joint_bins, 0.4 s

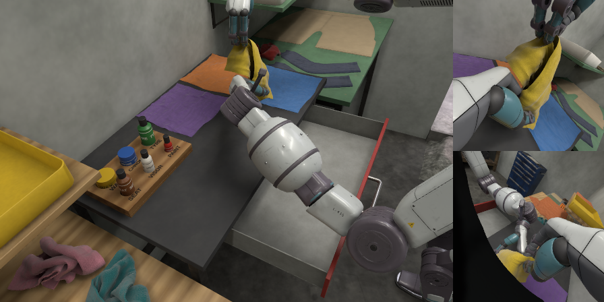R joints 97 14 -50 61 92 -97 -61, 823 25 1116, 0 0 -100, -27 96 0, 0, tips 22 52 151, 30 70 153, 6 68 152. L joints 52 24 -20 93 79 -64 23, 754 36 960, -26 -82 -51, -95 30 0, 0, tips 20 -45 154, 26 -64 155, 6 -59 154. Torso joints 484. Base. Camera 352 871 1560, 41 -61 -68, -86 -50 -7

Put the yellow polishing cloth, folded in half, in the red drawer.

123 135 130 143 120 140 154 0 128 128 128 128 128 128 128 128 128 131 135 125 133 118 123 133 0 128 128 128 128 128 128 128 128 128 128 128 128 128
